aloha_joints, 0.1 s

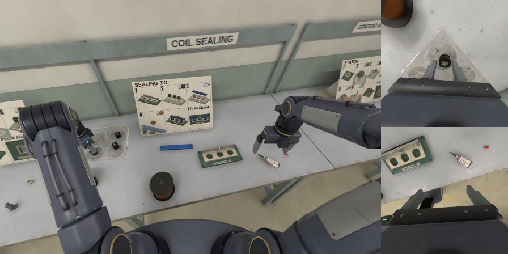R joints 9 13 -1 107 -23 58 2, 405 -317 198, 0 0 -100, 0 -100 0, 110. L joints 16 52 -33 67 11 54 102, 511 507 46, -1 1 -100, 62 78 0, 40. Torso joints 530. Base. Head 0 49. Camera 51 1 741, 66 0 -75, 0 -100 0
[0.275, 0.908, -0.577, 1.165, 0.187, 0.949, 1.772, 0.36, 0.159, 0.234, -0.019, 1.865, -0.402, 1.017, 0.033, 1.00, 0.530, 0.000, 0.000, 0.000, 0.000, 0.852]

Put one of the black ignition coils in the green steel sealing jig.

[0.282, 0.919, -0.573, 1.157, 0.190, 0.944, 1.770, 0.36, 0.158, 0.234, -0.019, 1.865, -0.403, 1.017, 0.033, 1.00, 0.530, 0.000, 0.000, 0.000, -0.003, 0.851]
